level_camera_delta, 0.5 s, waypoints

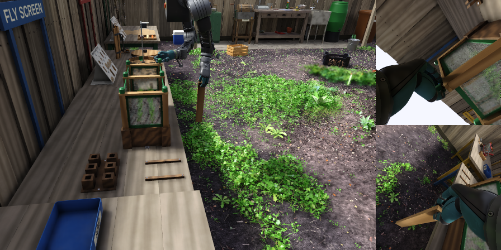R 101 560 1596, -25 94 24, 8 27 -96, 5, tips 15 37 124, 25 56 125, 6 57 124, -10 43 56. L -172 443 1704, -19 -3 -98, 98 -2 -19, 20, tips 16 -28 125, 24 -63 126, 6 -63 125, -10 -43 56. Base. Camera 1481, 1 47 88, 100 -2 0

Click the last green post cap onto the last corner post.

R500500500500500500495t508544472i493476487m498478487r500500500 L500502500500500500485t502483495i499507498m500507497r500500500 B500500500
